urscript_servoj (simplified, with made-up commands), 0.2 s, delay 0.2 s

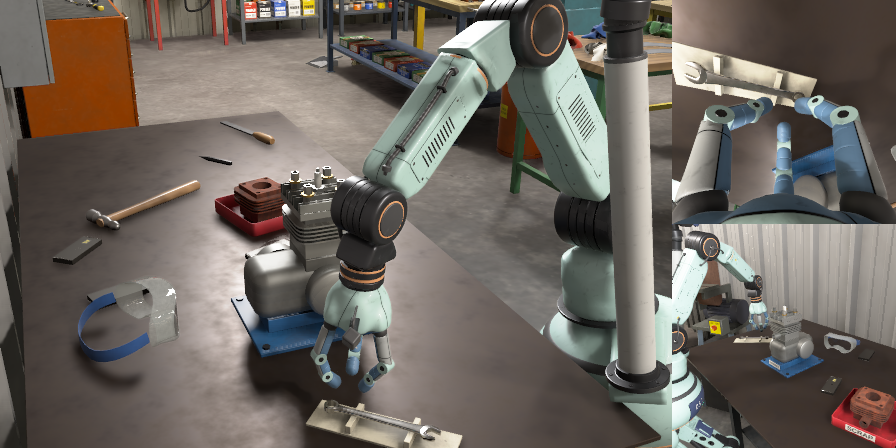R joints -57 20 104 -15 47 84, 265 407 80, 8 4 -100, 95 -30 6, 30, tips 0 -24 147, 19 11 146, -19 11 147. Torso joints 207. Base. Camera -22 1242 711, 32 -86 -41, -94 -34 0
servoj([-1.0007, 0.3487, 1.8121, -0.2677, 0.8241, 1.4630])
rq_move(202)
set_thumb([0.000, -0.024, 0.147])
set_index([0.019, 0.011, 0.146])
set_middle([-0.019, 0.011, 0.147])
set_torso([0.207])
set_base([0.000, 0.000, 0.0000])

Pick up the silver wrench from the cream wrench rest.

servoj([-0.9995, 0.3646, 1.7975, -0.2920, 0.8286, 1.3086])
rq_move(200)
set_index([0.020, 0.012, 0.147])
set_middle([-0.020, 0.012, 0.147])
set_base([0.000, 0.000, -0.0007])
